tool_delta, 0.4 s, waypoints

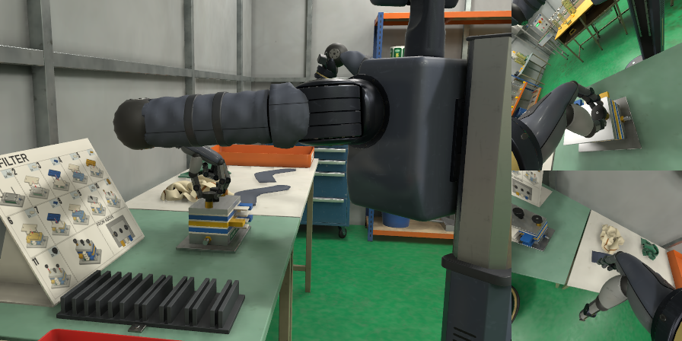R 163 107 1504, 10 98 -17, -91 16 38, 96, tips 15 -12 123, 21 106 124, 4 106 125, -13 107 122, -28 104 102. L -115 257 1172, 0 100 0, -100 0 -9, 26, tips 15 -26 124, 25 -66 126, 6 -68 125, -10 -40 59, -21 -40 53. Base. Camera 398, 0 17 99, 100 -1 0

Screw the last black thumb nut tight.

R500499500500500500500t500500500r500500500 L501499499499501525485t506459481i495523492m499521491r499498497l500499499 B500500500
